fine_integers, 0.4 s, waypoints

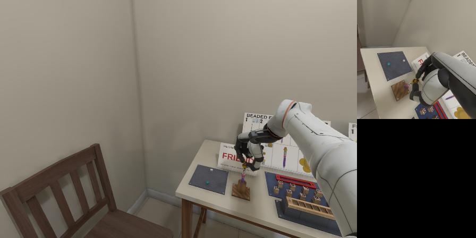R 606 -75 146, 0 -1 -100, 95 31 0, 6, tips 24 47 155, 25 87 157, 9 62 105, -14 57 94, -31 55 85. Base. Camera 34 163 540, 94 8 -32, 8 -100 0
60646,-7502,14569,18426,25310,-142,603,2403,4712,15490,2529,8685,15689,909,6206,10534,-1400,5733,9373,-3063,5497,8488,0,0,0

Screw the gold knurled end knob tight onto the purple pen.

60824,-7313,14573,10512,29616,27,575,2410,4682,15434,2523,8613,15672,905,6220,10560,-1403,5738,9380,-3037,5495,8496,-3,-1,1
